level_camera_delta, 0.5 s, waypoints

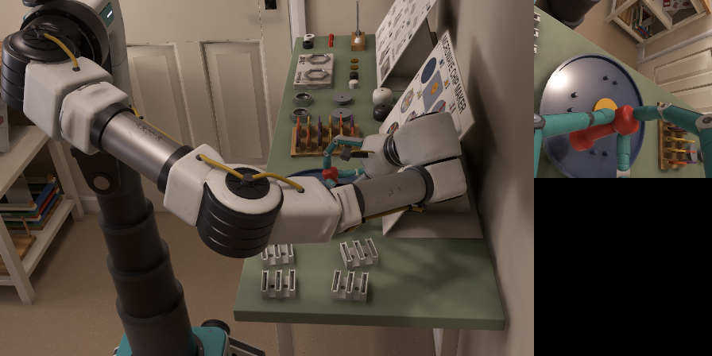R 66 703 1010, -50 62 61, 42 -44 79, 22, tips 0 -16 197, 16 9 198, -15 9 198. Base. Camera 1680, -5 57 82, 100 9 0

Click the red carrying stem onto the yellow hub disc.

R478503551523503527485t500521492i467481484m532484485
